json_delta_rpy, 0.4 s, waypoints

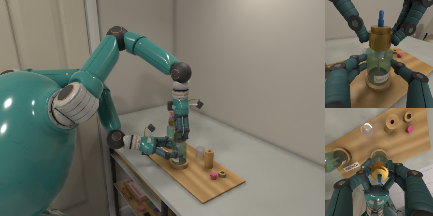R 358 -432 136, -1 1 -100, -67 -74 0, 32, tips 0 -25 145, 12 23 146, -12 25 147. L 352 -428 73, 62 -75 -23, -77 -64 -1, 50, tips 0 34 146, 12 -33 146, -12 -33 146. Camera -326 -880 533, 75 57 -33, 61 -80 -1

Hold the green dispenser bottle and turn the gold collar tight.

{"right": {"position": {"x": -0.6, "y": -0.8, "z": -0.7}, "rotation": {"roll": -0.4, "pitch": 0.2, "yaw": -41.0}, "grip": 0.11, "thumb": {"thumb_x": 0.0, "thumb_y": 17.5, "thumb_z": -5.9}, "index": {"index_x": 0.0, "index_y": -12.3, "index_z": -3.6}, "middle": {"middle_x": 0.0, "middle_y": -15.9, "middle_z": -4.7}}, "left": {"position": {"x": 0.0, "y": 0.0, "z": -0.1}, "grip": 0.28, "thumb": {"thumb_x": 0.0, "thumb_y": -22.1, "thumb_z": -5.6}, "index": {"index_x": 0.0, "index_y": 17.1, "index_z": -3.6}, "middle": {"middle_x": 0.0, "middle_y": 19.0, "middle_z": -4.6}}}
